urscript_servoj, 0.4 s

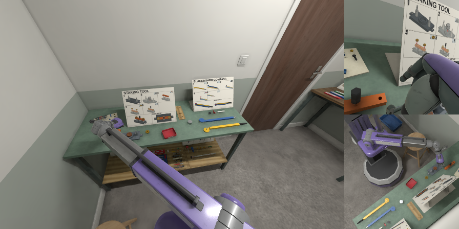R joints -43 90 206 -45 -67 97, 710 456 897, 33 20 -92, 77 -62 14, 29, tips 15 14 122, 16 80 123, 6 36 87, -8 31 78, -18 32 70. Torso joints 556. Base. Head -10 41. Camera 39 158 1544, 74 -13 -66, -17 -98 0
servoj([-0.7573, 1.5787, 0.206, -0.7871, -1.1777, 1.7008])
rq_move(175)
set_thumb([0.015, 0.014, 0.122])
set_index([0.016, 0.080, 0.123])
set_middle([0.006, 0.036, 0.087])
set_ring([-0.008, 0.031, 0.078])
set_little([-0.018, 0.032, 0.070])
set_torso([0.556])
set_base([0.000, 0.000, 0.0000])
set_head([-0.1752, 0.7145])

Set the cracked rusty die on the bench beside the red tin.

servoj([-0.7880, 1.5487, 0.178, -0.9380, -1.3511, 2.2724])
rq_move(184)
set_thumb([0.015, 0.018, 0.122])
set_index([0.015, 0.077, 0.123])
set_little([-0.018, 0.033, 0.071])
set_base([0.000, 0.000, -0.0001])
